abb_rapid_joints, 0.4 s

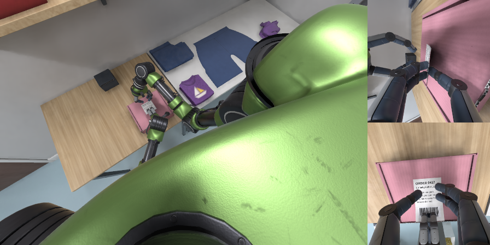R joints -13 15 98 40 -98 115, 538 -40 918, 1 2 -100, -1 -100 -2, 25, tips 0 -22 145, 12 21 146, -12 21 146. L joints -50 -8 112 -17 -90 48, 456 -33 900, 89 -1 -46, -46 0 -89, 0, tips 0 5 145, 12 -7 146, -12 -7 146. Torso joints 653. Base. Camera 76 -29 1629, 26 -18 -95, -56 -83 0
T_ROB_R: MoveAbsJ [-13.1,15.3,97.6,40.0,-98.2,114.5], vmax, fine, tool0;
T_ROB_R: g_MoveTo 25.4;
T_ROB_R: Set_thumb [0.0,-21.8,145.0];
T_ROB_R: Set_index [11.5,20.6,146.4];
T_ROB_R: Set_middle [-11.5,20.8,146.3];
T_ROB_L: MoveAbsJ [-50.5,-7.7,112.1,-17.1,-89.5,48.0], vmax, fine, tool0;
T_ROB_L: g_MoveTo 0.0;
T_ROB_L: Set_thumb [0.0,5.4,145.3];
T_ROB_L: Set_index [11.5,-7.0,146.0];
T_ROB_L: Set_middle [-11.5,-7.3,145.8];
Set_torso [652.6];
Set_base [0.0,0.0,0.0];

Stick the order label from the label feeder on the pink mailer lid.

T_ROB_R: MoveAbsJ [-14.5,15.6,96.0,38.9,-97.2,115.1], vmax, fine, tool0;
T_ROB_R: g_MoveTo 25.8;
T_ROB_R: Set_thumb [0.0,-22.1,145.1];
T_ROB_R: Set_index [11.5,20.5,146.1];
T_ROB_R: Set_middle [-11.5,21.1,146.4];
T_ROB_L: MoveAbsJ [-50.6,-7.8,111.7,-17.1,-89.2,48.2], vmax, fine, tool0;
T_ROB_L: Set_thumb [0.0,-5.4,140.3];
T_ROB_L: Set_index [11.5,2.2,142.1];
T_ROB_L: Set_middle [-11.5,2.3,141.2];
Set_base [0.0,0.1,0.0];
